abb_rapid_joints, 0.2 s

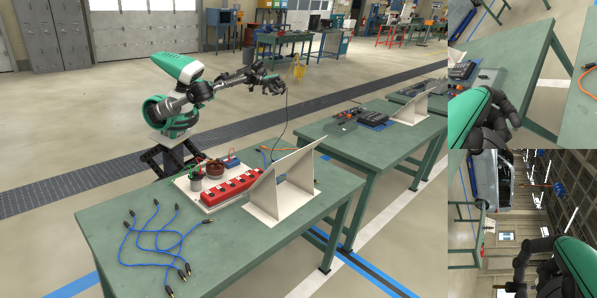R joints 131 -8 -97 68 -137 57 -151, 614 213 444, 86 -21 -46, 41 82 39, 0, tips 17 34 107, 27 54 108, 7 45 63, -10 43 56, -22 42 51. L joints 52 93 -12 110 80 -90 39, 448 457 324, 0 -1 -100, -92 -39 0, 16, tips 18 -25 106, 17 -68 108, 6 -44 74, -10 -40 66, -21 -39 60. Torso joints 215. Base. Camera 1053 -1311 917, -41 77 -48, 87 49 4
T_ROB_R: MoveAbsJ [130.9,-8.4,-96.6,68.0,-136.6,56.6,-150.7], vmax, fine, tool0;
T_ROB_R: g_MoveTo 0.0;
T_ROB_R: Set_thumb [16.7,34.5,106.6];
T_ROB_R: Set_index [26.6,53.9,108.1];
T_ROB_R: Set_middle [6.6,44.8,62.9];
T_ROB_R: Set_ring [-10.0,43.1,55.8];
T_ROB_R: Set_little [-21.8,42.1,50.7];
T_ROB_L: MoveAbsJ [52.4,93.3,-12.2,110.1,79.5,-89.7,39.0], vmax, fine, tool0;
T_ROB_L: g_MoveTo 15.8;
T_ROB_L: Set_thumb [17.6,-25.2,106.0];
T_ROB_L: Set_index [17.5,-68.1,107.7];
T_ROB_L: Set_middle [6.4,-43.9,73.9];
T_ROB_L: Set_ring [-10.0,-40.2,66.2];
T_ROB_L: Set_little [-21.4,-39.1,59.7];
Set_torso [215.0];
Set_base [0.0,0.0,0.0];

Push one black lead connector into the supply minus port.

T_ROB_R: MoveAbsJ [128.8,-5.7,-96.7,74.2,-135.7,65.9,-151.9], vmax, fine, tool0;
T_ROB_R: Set_thumb [19.0,45.8,100.1];
T_ROB_R: Set_index [20.3,44.6,101.4];
T_ROB_R: Set_ring [-10.2,43.4,55.7];
T_ROB_R: Set_little [-21.4,42.1,50.7];
T_ROB_L: MoveAbsJ [52.4,92.9,-11.8,110.0,79.2,-90.1,38.9], vmax, fine, tool0;
T_ROB_L: g_MoveTo 15.9;
T_ROB_L: Set_thumb [17.5,-25.5,106.0];
T_ROB_L: Set_index [17.5,-68.1,107.6];
T_ROB_L: Set_middle [6.4,-43.8,74.2];
T_ROB_L: Set_ring [-10.0,-40.2,66.3];
T_ROB_L: Set_little [-20.8,-39.2,58.9];
Set_base [-0.1,0.3,0.0];
